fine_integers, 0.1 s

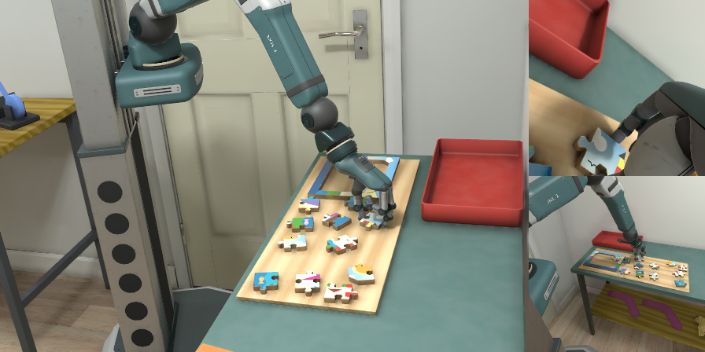R 504 -455 25, -2 -5 -100, 73 -68 2, 25, tips 15 19 125, 15 74 125, 6 43 74. Camera 304 -1659 699, -1 91 -42, 99 -4 -10
50388,-45468,2525,28502,12366,-618,2488,1519,1885,12458,1474,7404,12547,641,4343,7362

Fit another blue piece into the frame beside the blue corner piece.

50339,-45390,3013,28502,12367,-616,957,1521,2200,12353,1574,7004,12447,640,4341,7089
